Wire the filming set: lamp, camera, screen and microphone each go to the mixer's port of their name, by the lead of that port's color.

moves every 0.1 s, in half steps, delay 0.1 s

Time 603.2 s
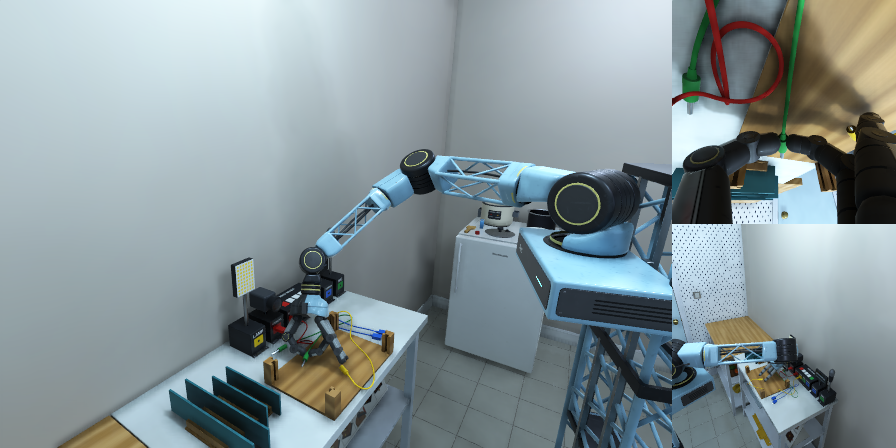C516 R482665480497588453598494482006t500483658i530603673m500513661r470607670e573539550

R502426501499514502500t500514492i500501500m500476484r500492505
R503420503500522500500t500511494m500481488r500493504
R503412508500528500500i500504497r500496502
R503406508497532501500t500513492m500477485r500500499
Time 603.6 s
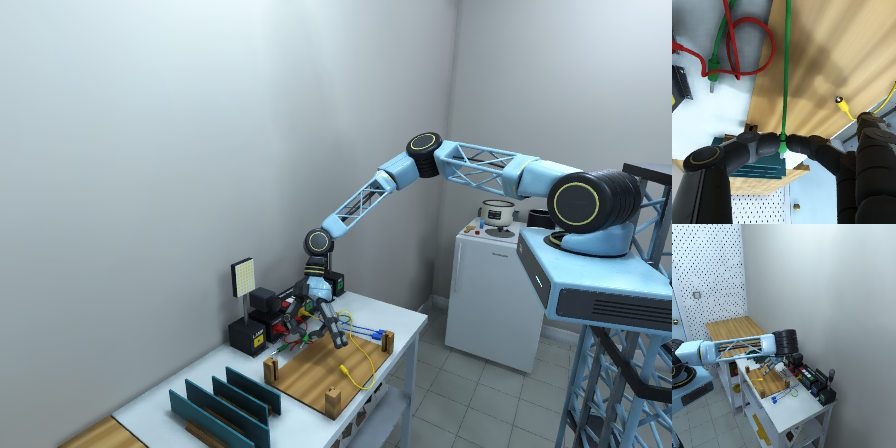C516 R482648481489588454594494467006t500483658i530603673m500512661r470599675e578523552

R503404508497536501500t500516490i500501499m500474482r500501499
R506402511497538501500t500518488i500497501m500472479r500499500
R506398516497540501500t500520487i500496502m500469476r500497501
R508394521499540502500t500521485i500496502m500466473
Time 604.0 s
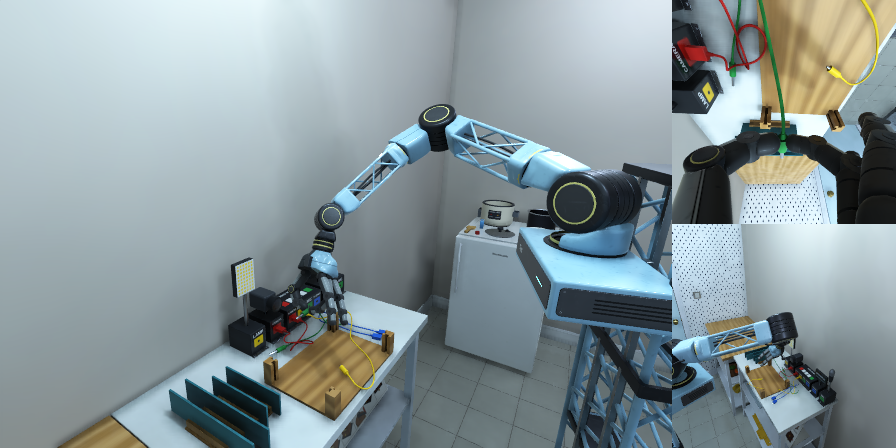C516 R483627483476587458582495442006t500483658i530602673m500512661r470598675e587500550

R510388528499540502500i500495502r500497501
R512384533497538501500
R513384536497536501500i500496502
R512384538497532501500i500497501
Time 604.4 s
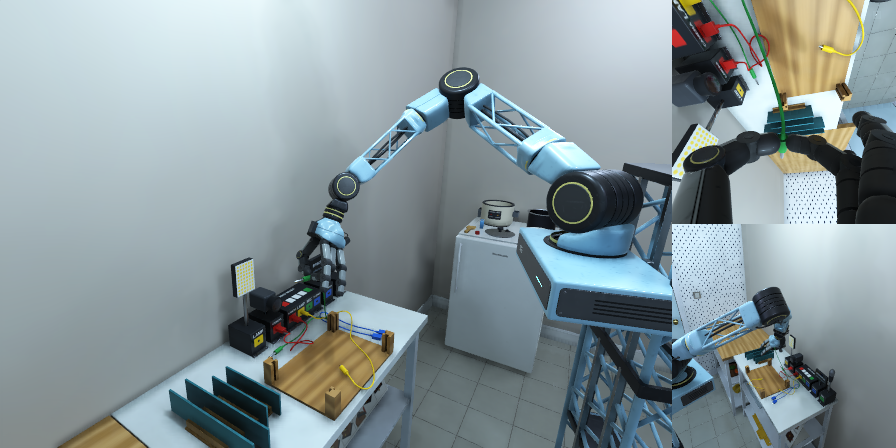C516 R485603491464587466562495421006t500483658i530597675m500512661r470595676e599475543

R510384537500530500500
R508384538500528500500
R504384541499524502500
R500384546498524504500
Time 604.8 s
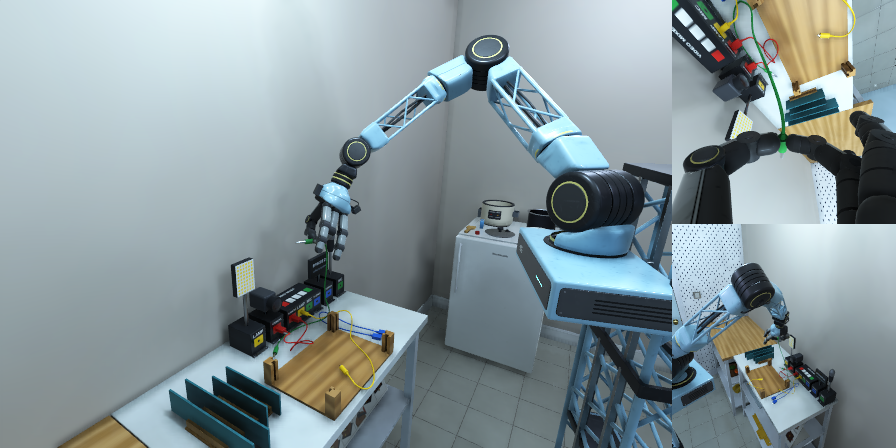C516 R486578499457586474544495410006t500483658i530594676m500512661r470595676e613457534

R498384549498526506500
R495384548498530506500
R496384546499532506500
R494386543499532506500
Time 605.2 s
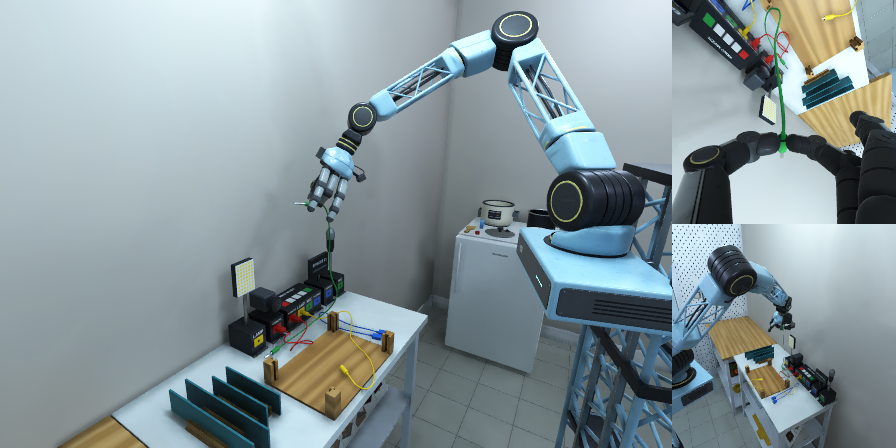C516 R485553510449584484524496403006t500483658i530594676m500512661r470595676e625444523

R493386541499534506500
R492384534499536506500
R491384527499538506500
R490384518499538506500
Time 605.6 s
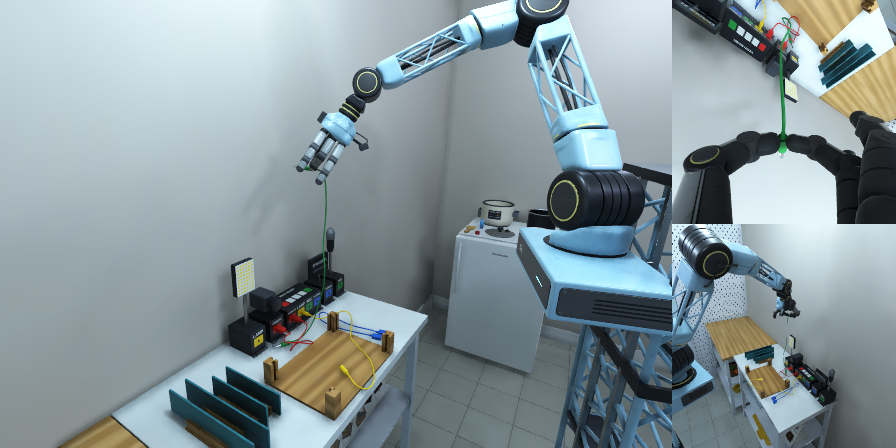C516 R483529518443582497498495400006t500483658i530594676m500512661r470595676e631432506

R487386516499538506500
R487386514499536506500
R489384511499536506500
R495384507499534506500
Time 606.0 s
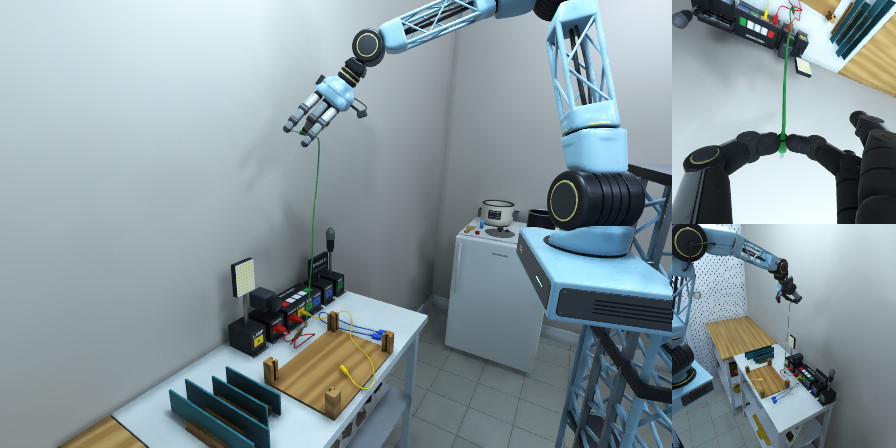C516 R481504521440579512471493404006t500483658i530594676m500512661r470595676e632423484

R497384501502532505500
R498388499502532505500
R499394497500530504500
R499408497500524504500
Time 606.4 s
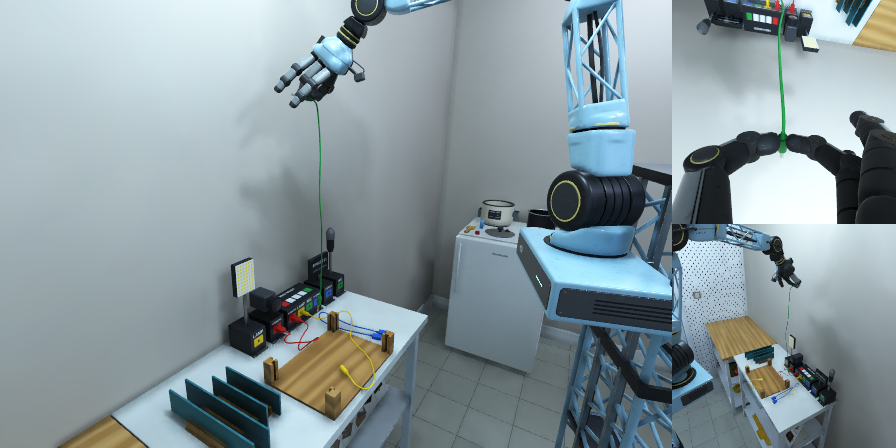C516 R481481521442577526451492413006t500483658i530594676m500512661r470595676e631419468

R500432500501514503500
R501460503500506500500
R499484502500502500500
hold
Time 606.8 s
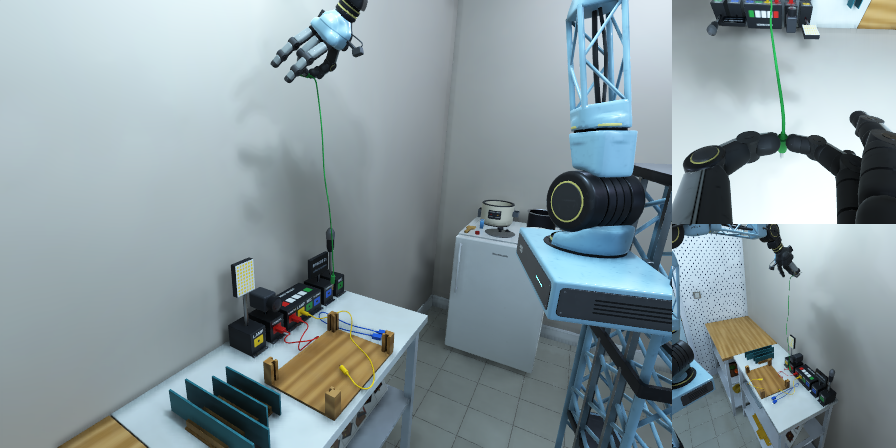C516 R481471521443576530445491417006t500483658i530594676m500512661r470595676e631419466

hold
hold
hold
hold
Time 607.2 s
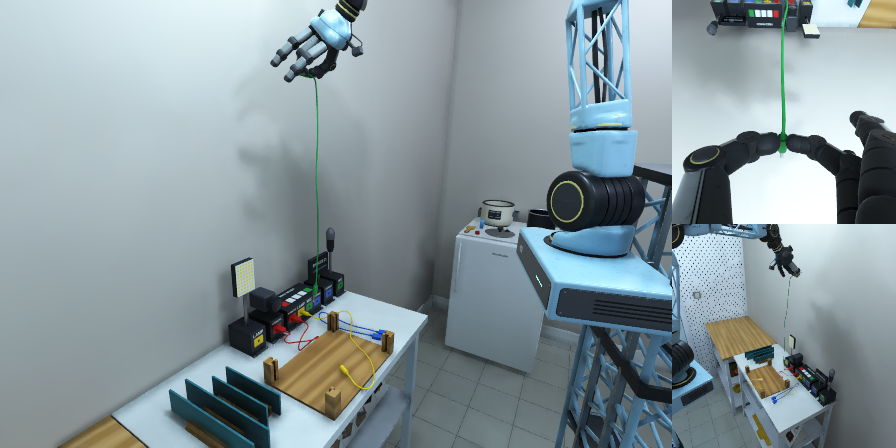C516 R481471521443576530445491417006t500483658i530594676m500512661r470595676e631418465

hold
hold
hold
hold
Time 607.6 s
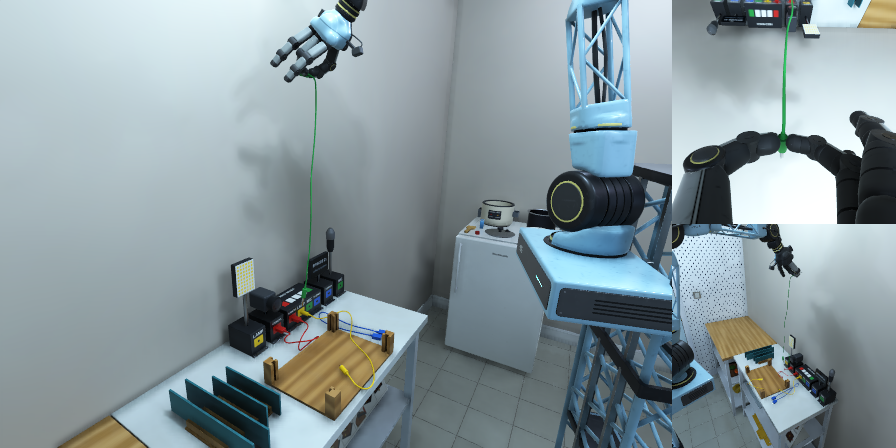C516 R480471521443576530445491417006t500483658i530594676m500512661r470595676e631418465

hold
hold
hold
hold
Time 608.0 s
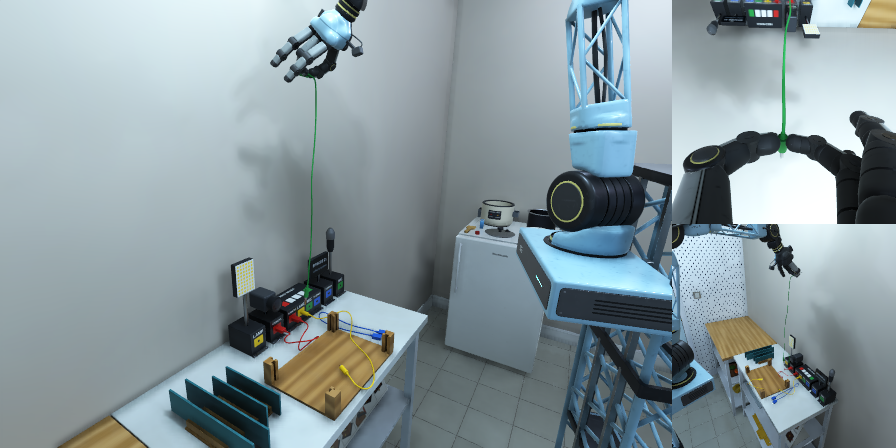C516 R480471521443576530445491417006t500483658i530594676m500512661r470595676e631418465

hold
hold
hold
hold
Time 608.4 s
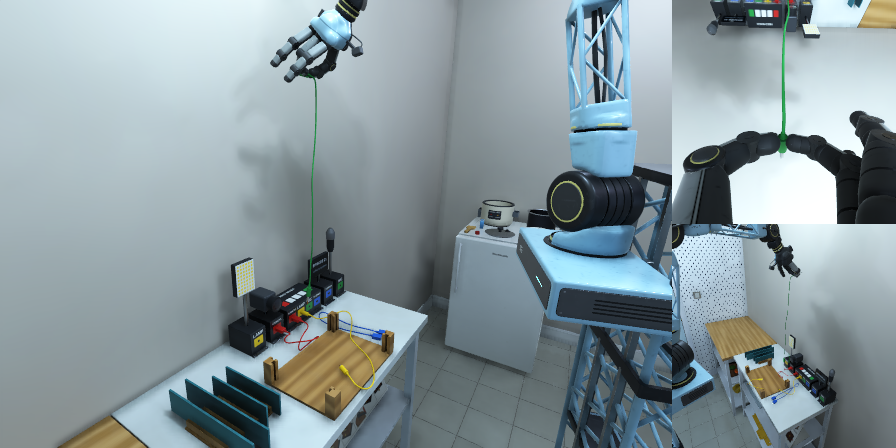C516 R480471521443576530445491417006t500483658i530594676m500512661r470595676e631418465

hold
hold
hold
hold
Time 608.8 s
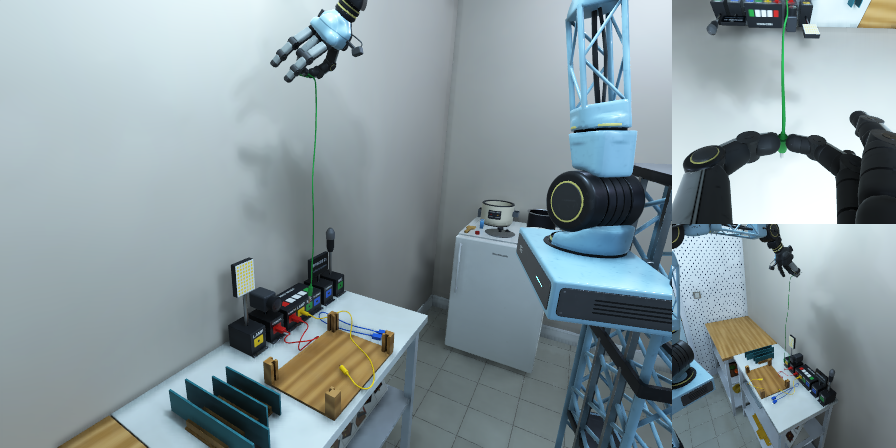C516 R480471521443576530445491417006t500483658i530594676m500512661r470595676e631418465

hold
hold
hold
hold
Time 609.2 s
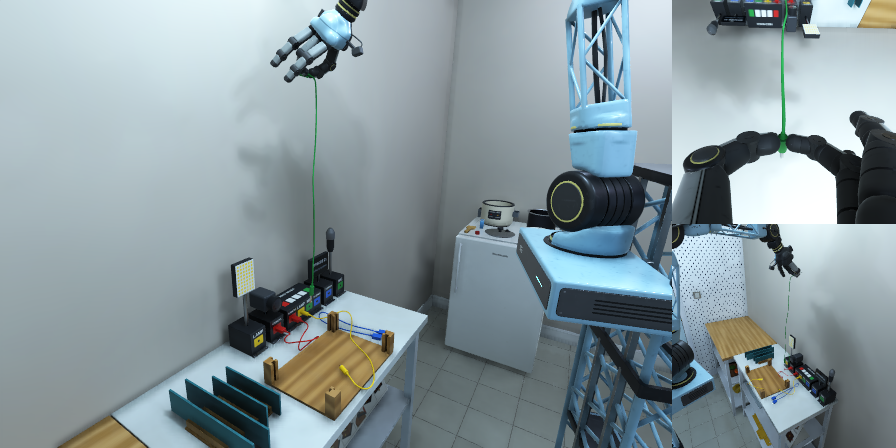C516 R480471521443576530445491417006t500483658i530594676m500512661r470595676e631418465

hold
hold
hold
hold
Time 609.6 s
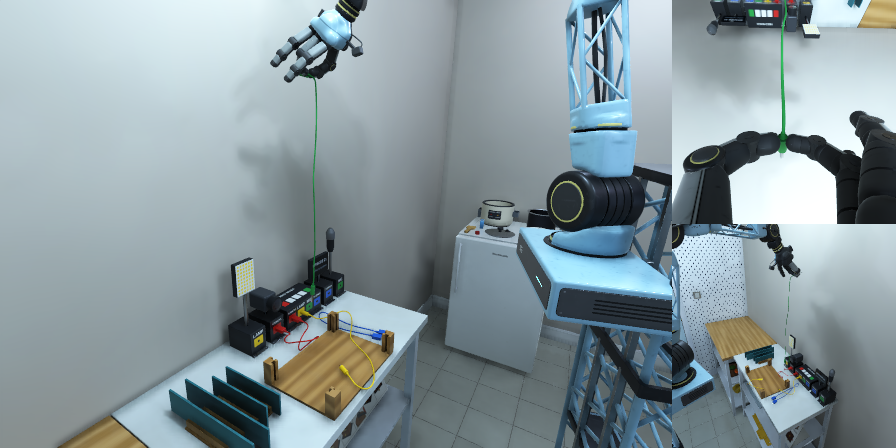C516 R480471521443576530445491417006t500483658i530594676m500512661r470595676e631418465

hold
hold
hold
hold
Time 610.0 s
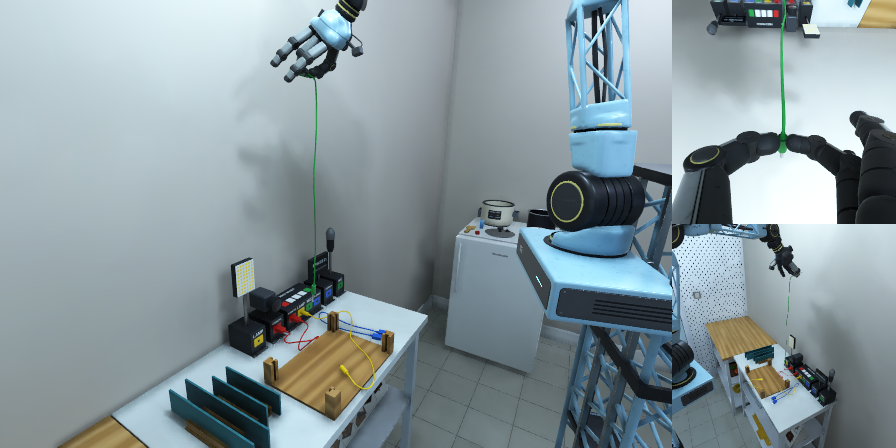C516 R480471521443576530445491417006t500483658i530594676m500512661r470595676e631418465

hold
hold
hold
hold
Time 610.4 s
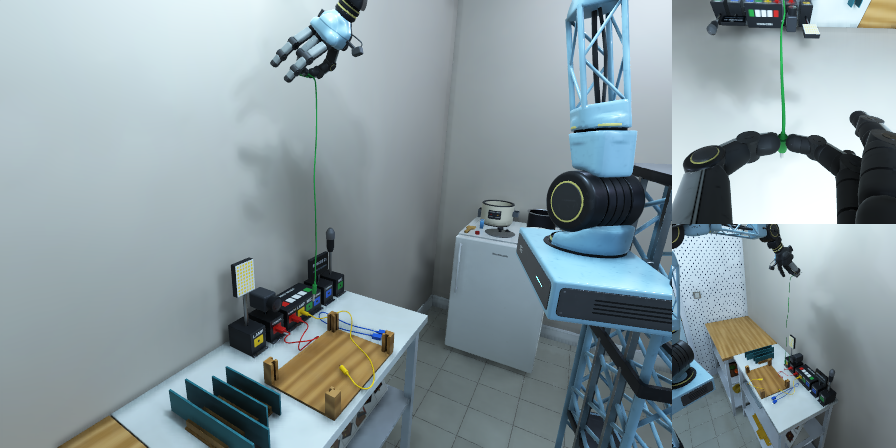C516 R480471521443576530445491417006t500483658i530594676m500512661r470595676e631418465

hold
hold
R496508483
R492518464499500497500
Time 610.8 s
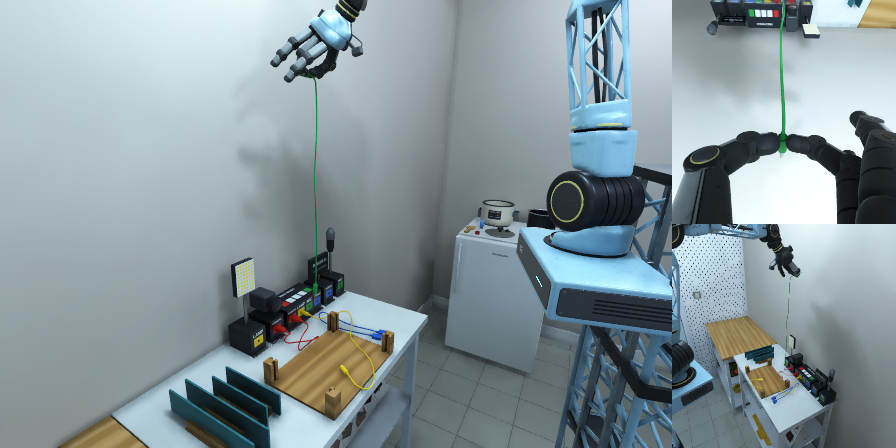C516 R480471520443576530445491417006t500483658i530594676m500512661r470595676e631418465

R487526449
R486530446497500497500t500520486i500499500m500468474r500499500
R487532444498500495500t500517489i500496502m500472479r500496502
R488532447496500494500t500514491i500492503m500476483r500492503
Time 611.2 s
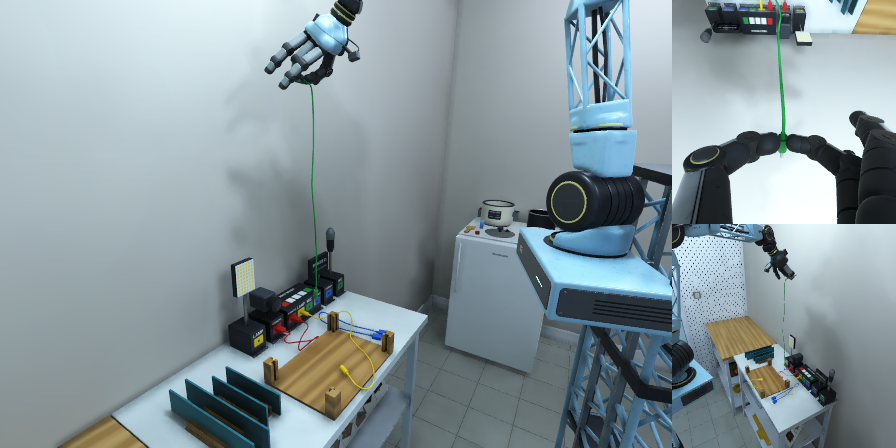C516 R478477509445578529445492417006t500483658i530593677m500512661r470594676e629419464

R487532444496500494500t500511494i500494502m500481488r500494502
R487530444t500510494i500499500m500482488r500499500
R487530444498498495500i500504499r500504499e485504515
R487530444496498494500e482506521
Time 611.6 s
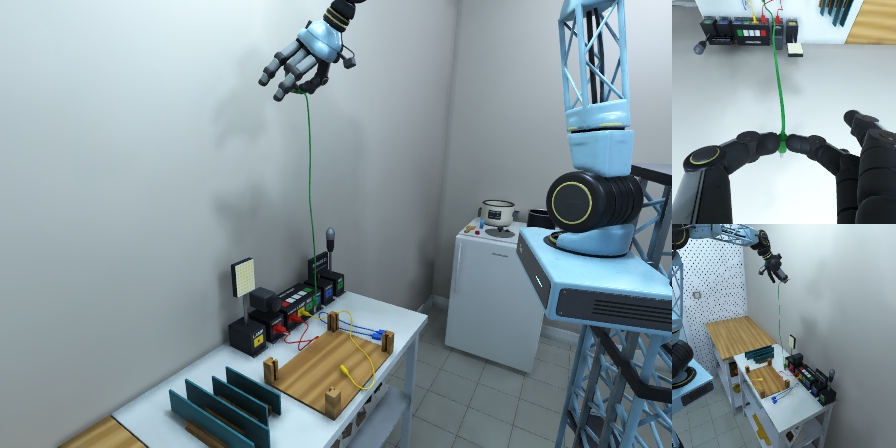C516 R475484497448581528445493417006t500483658i530589678m500512661r470590678e626419466

R484532445496498494500i500504499r500504499e480506517
R485532444e477506512
R486530442497500497500e477506512
R488530447497500497500
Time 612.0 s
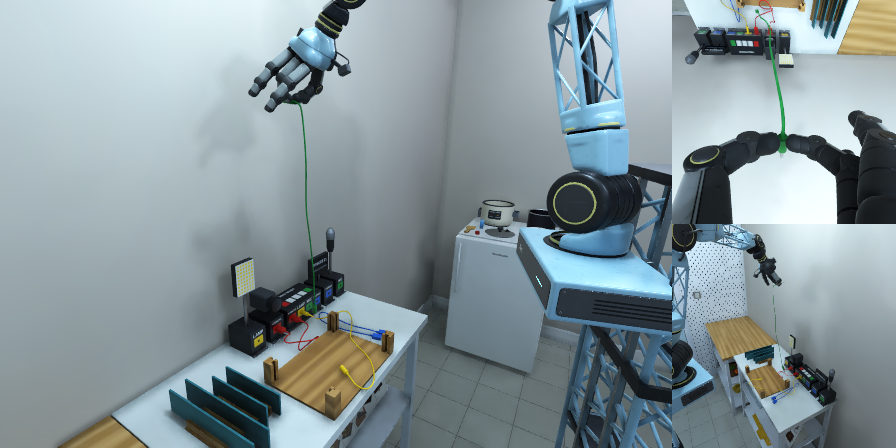C516 R472491485451583526445493417006t500483658i530593677m500512661r470594677e621420469

R488542456497498497500
R494554467
R508564492
R526570520500500500500
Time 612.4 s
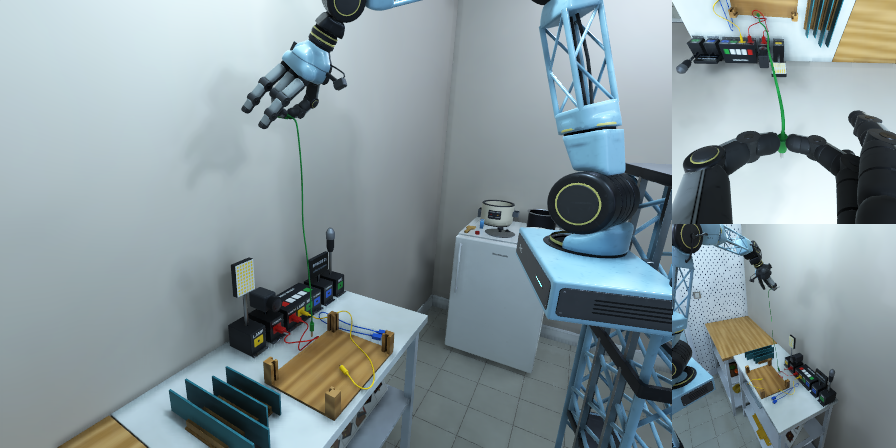C516 R471502478452584525445493417006t500483658i530593677m500512661r470594677e618421470

R551564554t500512493i500501499m500479486r500501499e532488470
R570554576t500516490m500474481e548484453
R584550588t500518488m500472478e550484445
R587552596502500501500
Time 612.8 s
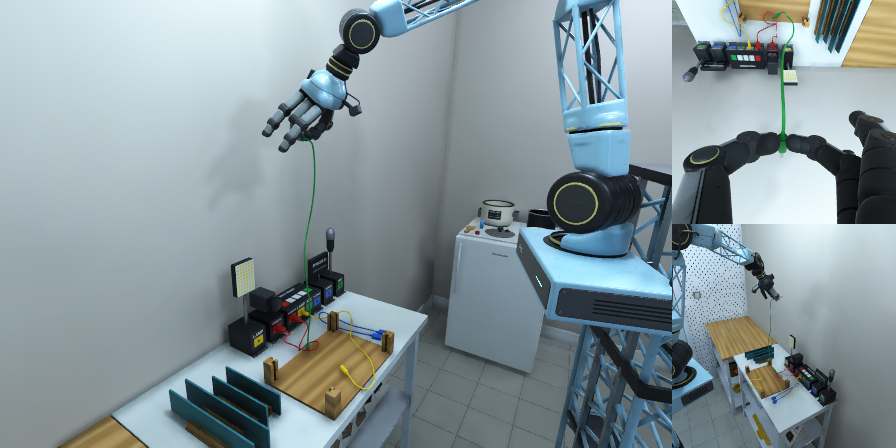C516 R484515493452584525445493417006t500483658i530594676m500512661r470594676e626418462

R582560598t500516490i500499501m500474481r500499501
R580570597t500512493i500496502m500479486r500496502
R576582596500500500500t500510494i500497501m500482489r500497501
R573588594i500499500r500499500
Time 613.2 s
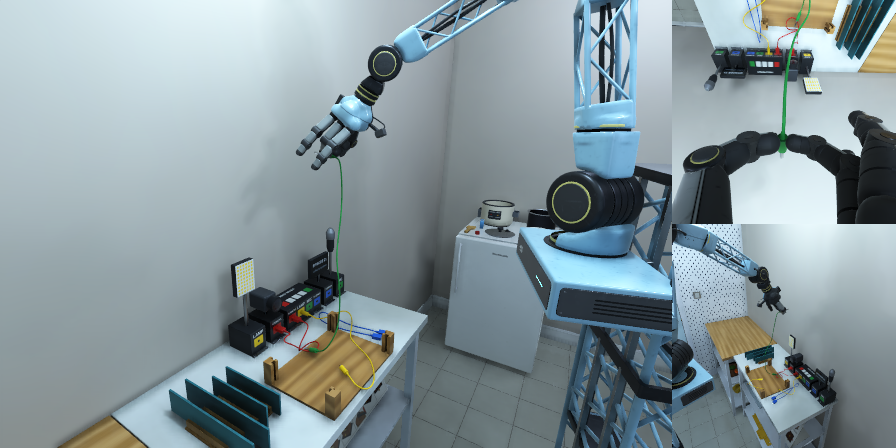C516 R501529513451583525445493417006t500483658i530591678m500512661r470592678e631418459

R571590593502502501500t500511493i500502499m500481487r500502499
R570590591t500514491i500503499m500477484
R564594588t500516490m500474481
R556600587t500518489m500472479
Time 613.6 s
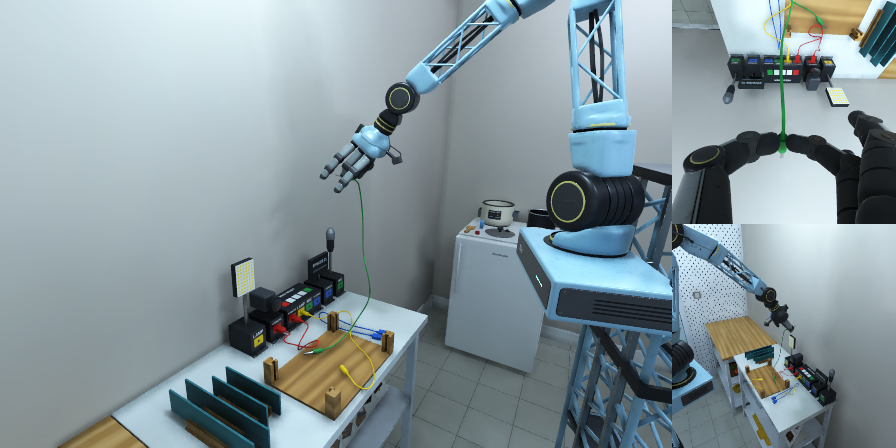C516 R515549533450583526445493417006t500483658i530594677m500512661r470593677e631420473

R547608583499500497500t500520487m500469476
R540614580500500496500t500521485m500466472
R537618577500502496500
R533618575501502494500
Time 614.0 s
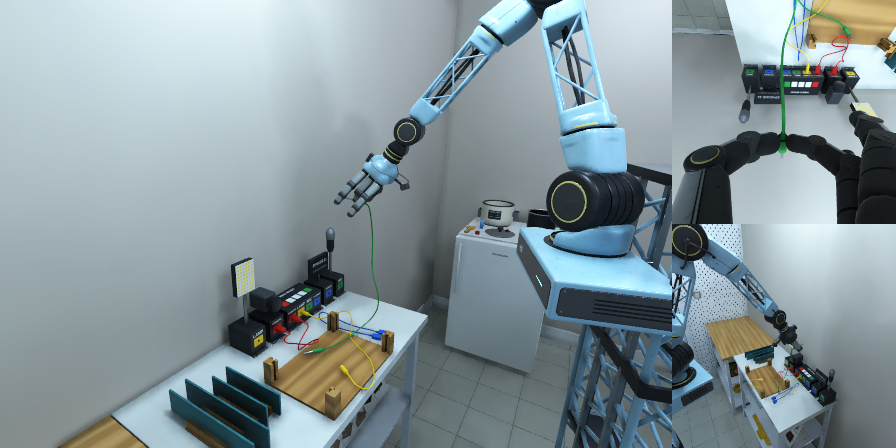C516 R524573550452584525445493417006t500483658i530594677m500512661r470594677e624427494

R529618574499502493500
R520620570499500493500
R505624559500500496500
R493630547501500494500
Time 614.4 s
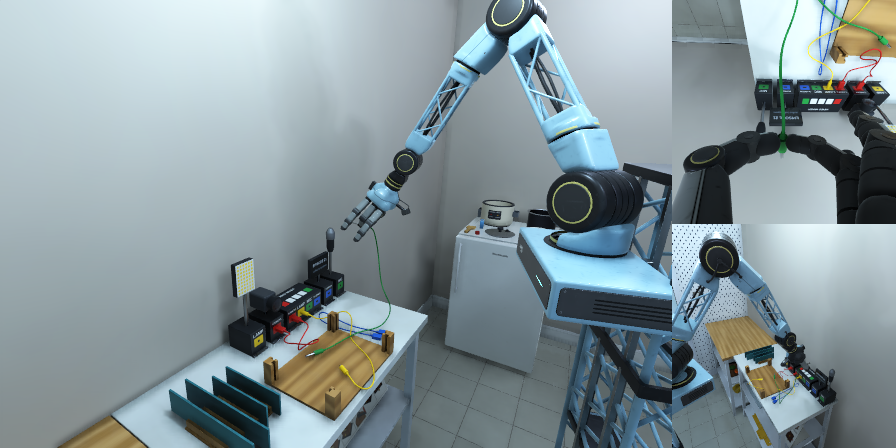C516 R529599564455586524445494417006t500483658i530594677m500512661r470594677e612441514

R481632540501502494500
R476632535500502496500
R474628535500502496500
R473624532
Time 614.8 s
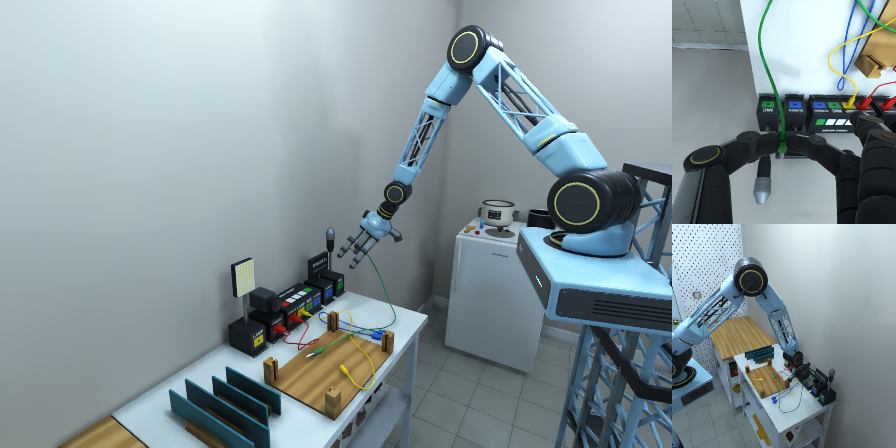C516 R525627572459588523444496417006t500483658i530594677m500512661r470594677e593460527

R468614528501500498500
R469604522
R472586519
R477570512
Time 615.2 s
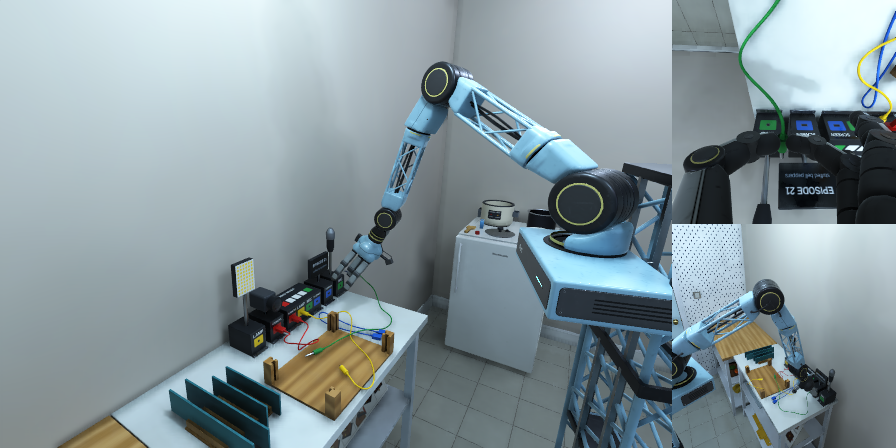C516 R519649577460589523444496417006t500483658i530594677m500512661r470594677e580480535

R484546506
R490528502
R497510503t500520486m500467474
Rt500517489i500497501m500472479r500497501
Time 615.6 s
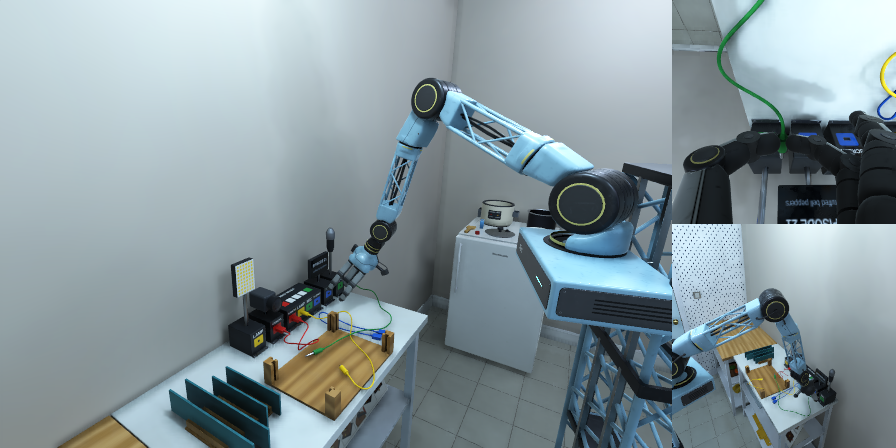C516 R517657578460589523444496417006t500483658i530594677m500512661r470594677e576486537

Rt500514491i500493503m500476483r500493503
Rt500511493m500481487r500494502
Rt500510494i500507497m500482489r500507497
Ri500521489r500521489
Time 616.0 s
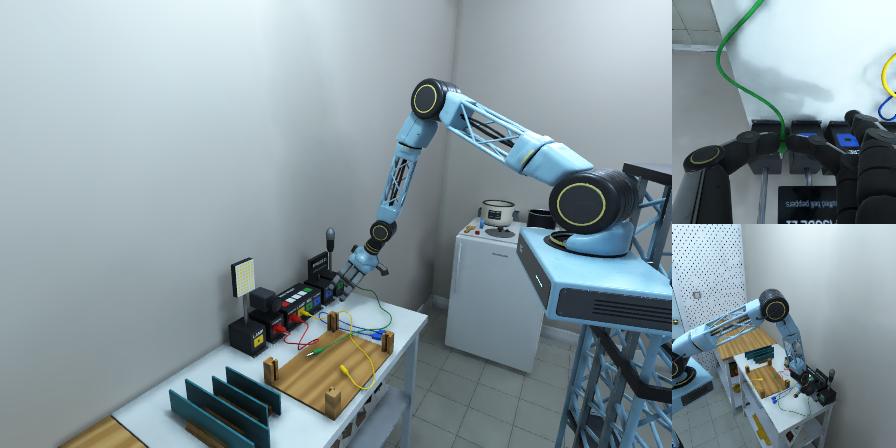C516 R517657578460589523444496417006t500483658i530590678m500512661r470589678e576486537

Ri500521489r500521489
Ri500520488r500520488
Ri500518487r500517488
Ri500515489r500514490
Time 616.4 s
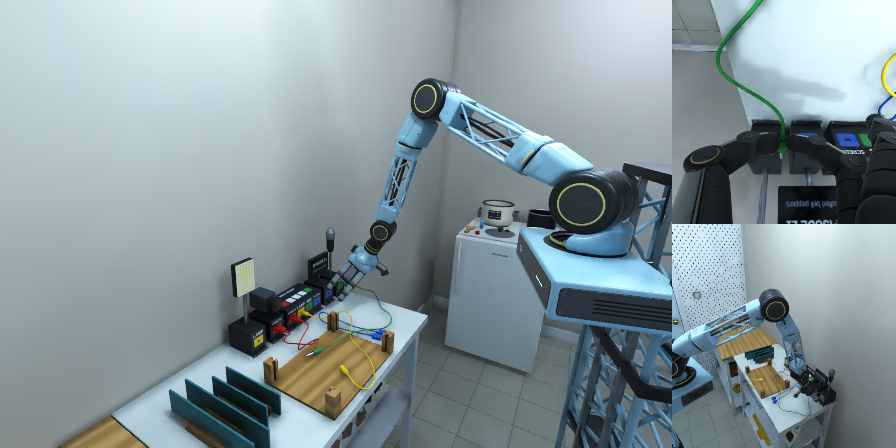C516 R517657578460589523444496417006t500483658i530616664m500512661r470615664e576486537

Ri500510491r500510492
Rr500506495
Ri500502498
hold
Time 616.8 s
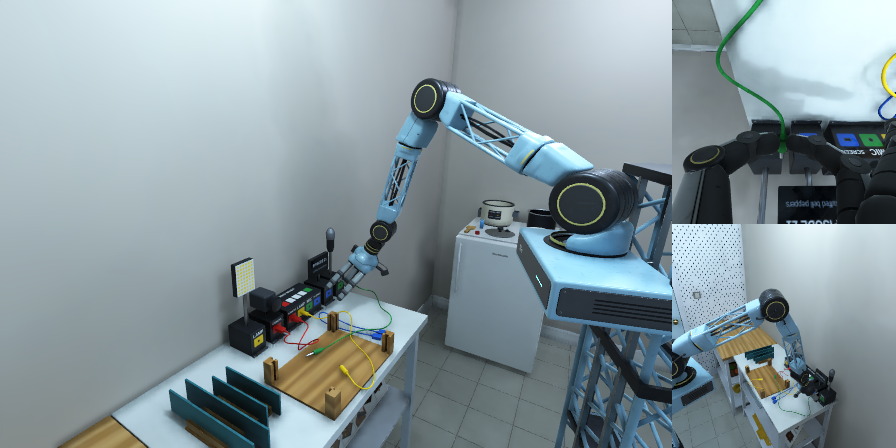C516 R517657578460589523444496417006t500483658i530626655m500512661r470626656e576486537

hold
R512514512
R523528523499502497500
R526534526
R518528523
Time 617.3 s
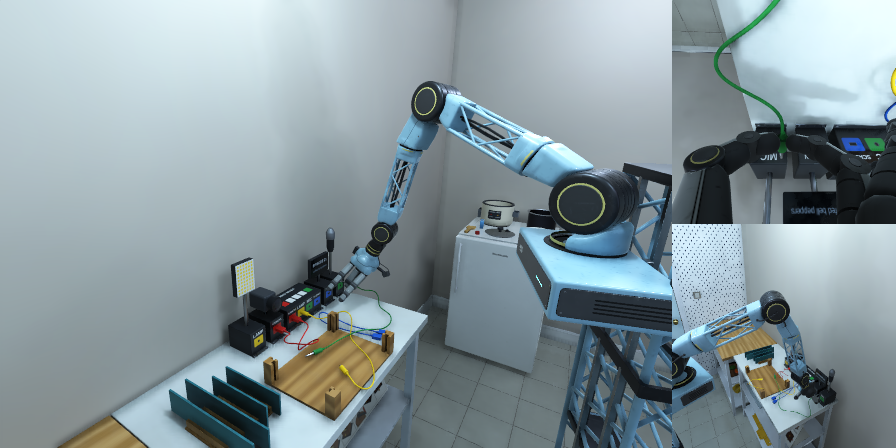C516 R520660581461589523444497418006t500483658i530626655m500512661r470626656e578490540

R508522517
R501516513
hold
R499502502
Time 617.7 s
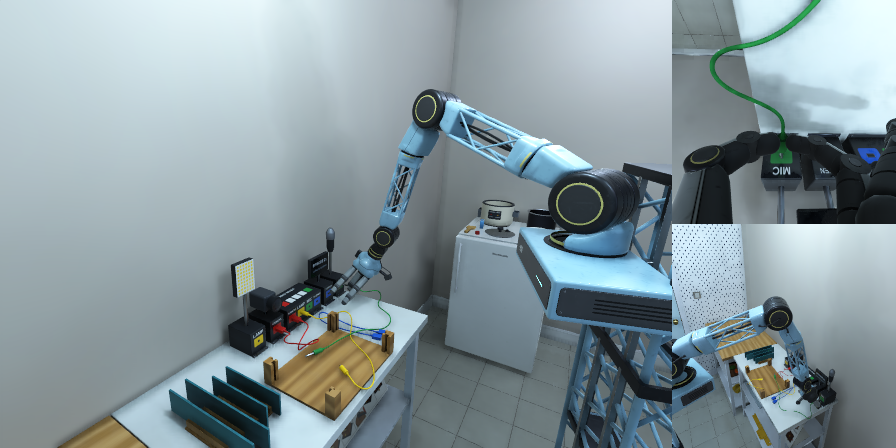C516 R522665585461589523444497418006t500483658i530626655m500512661r470626656e579494543

hold
hold
hold
R498500499
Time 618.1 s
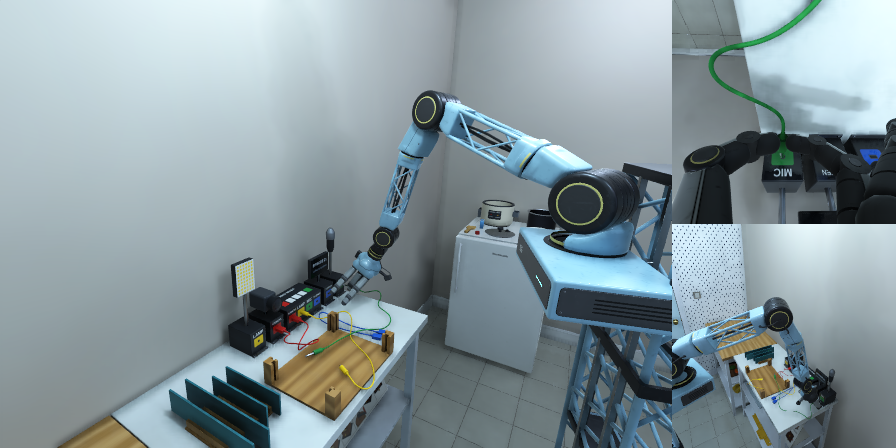C516 R522665585461589523444497418006t500483658i530626655m500512661r470626656e579494543

R495502502
R492504503
R492504503
R493502501
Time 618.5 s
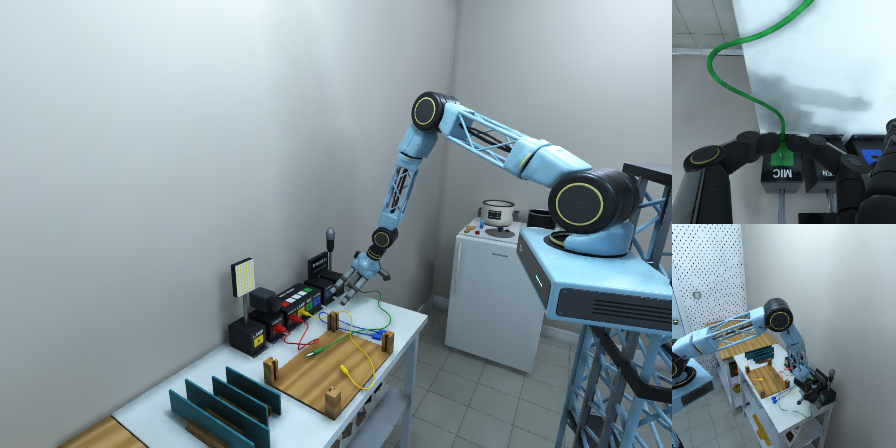C516 R521666585461589523444497418006t500483658i530626655m500512661r470626656e578495543

R495502502
R497502503
R497502503
hold
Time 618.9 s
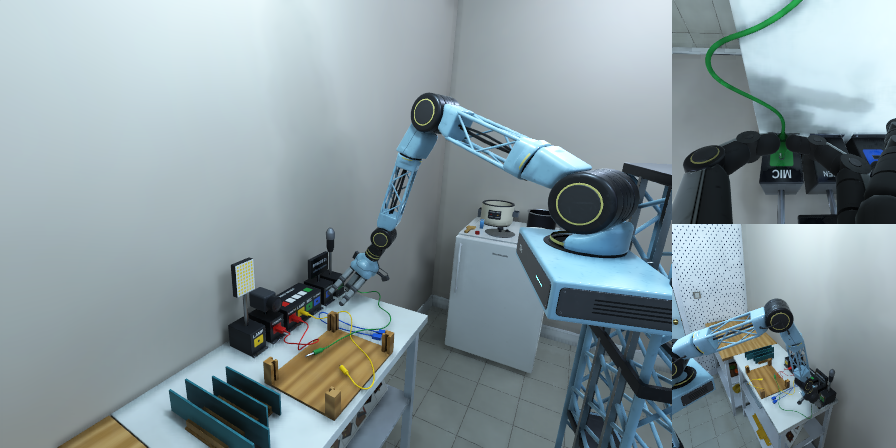C516 R520666586461589523444497418006t500483658i530626655m500512661r470626656e578496543

R497500501
R497500501
R497500503
hold
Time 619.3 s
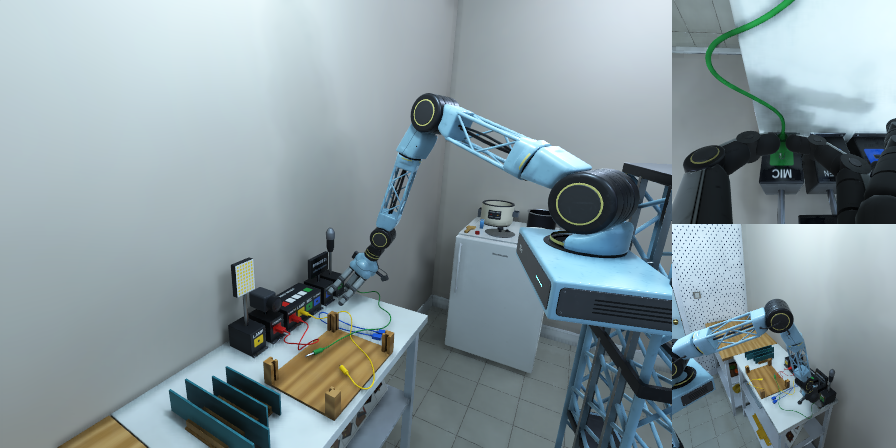C516 R519666586461589523444497418006t500483658i530626655m500512661r470626656e578496543

R497500501
R497500501
R497500503
R497500503
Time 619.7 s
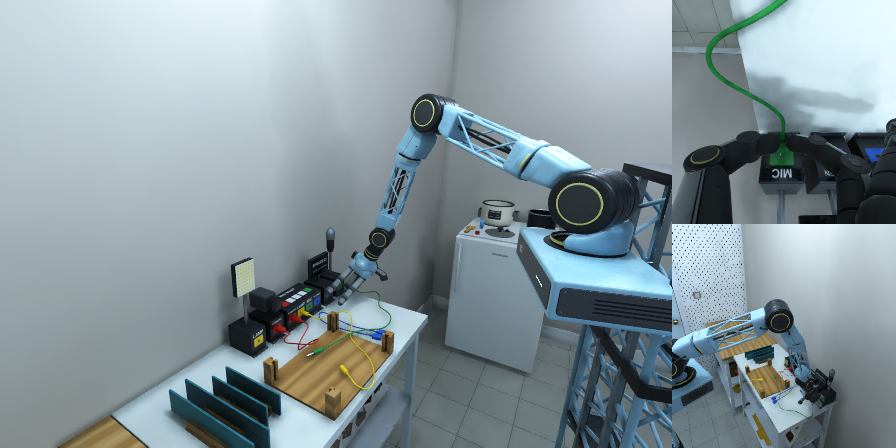C516 R518666587461589523444497418006t500483658i530626655m500512661r470626656e578496543

R494500504
R493498506
R491498505
R493500506
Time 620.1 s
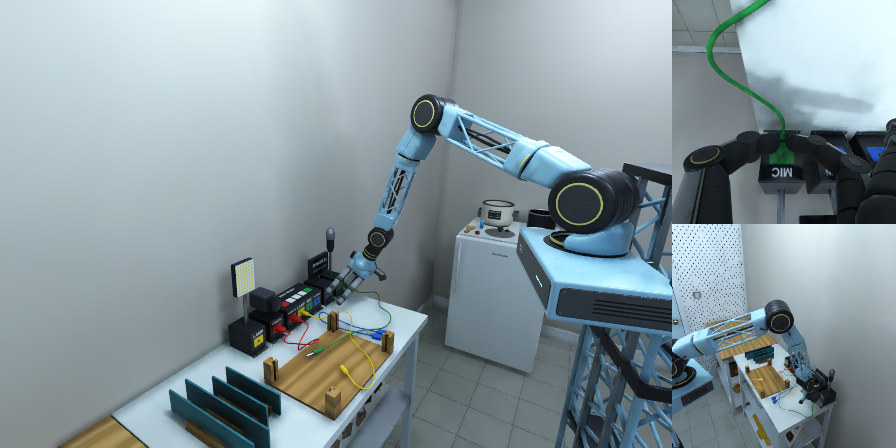C516 R517666588461589523444497417006t500483658i530626655m500512661r470626656e578497544

R493500506
R491498507
R500500500
hold
